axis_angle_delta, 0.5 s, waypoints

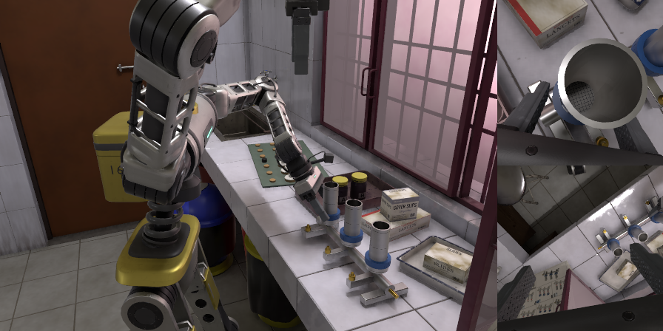R 303 -157 1396, 0 0 -100, 0 100 0, 110. L 407 176 917, 53 -18 -83, -32 -95 0, 69. Base. Camera 267 -850 1506, -7 91 -40, 100 6 -4

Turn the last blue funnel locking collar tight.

right position: 0.0 0.0 0.0
left position: 0.2 -0.6 0.0; rotation: 0.00 -0.01 1.00 61.3; gripper: 6.6
base: 0.0 0.0 0.0
